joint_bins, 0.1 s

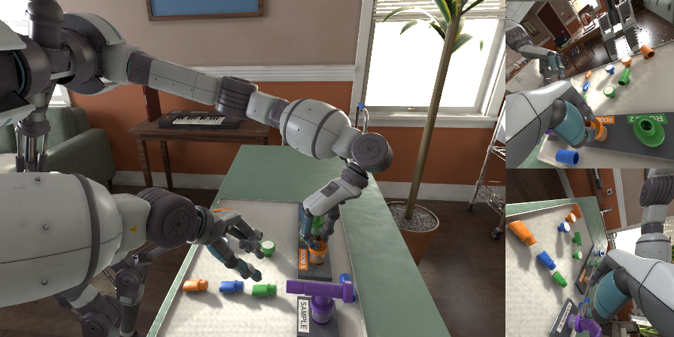R joints 100 73 -104 122 64 -19 -44, 630 -239 148, 64 -1 -77, 1 100 0, 24, tips 21 27 153, 22 89 155, 9 54 93. L joints 96 3 -83 40 109 -96 -115, 771 -81 98, 0 -2 -100, 88 48 -1, 11, tips 21 -42 152, 30 -73 154, 6 -73 154. Torso joints 485. Base. Camera 702 -713 592, -14 89 -43, 99 14 -3

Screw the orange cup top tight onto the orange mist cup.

128 128 128 128 128 128 128 53 128 128 128 128 128 128 128 128 128 128 127 128 127 128 127 126 0 128 128 128 128 128 128 128 128 128 128 128 128 128
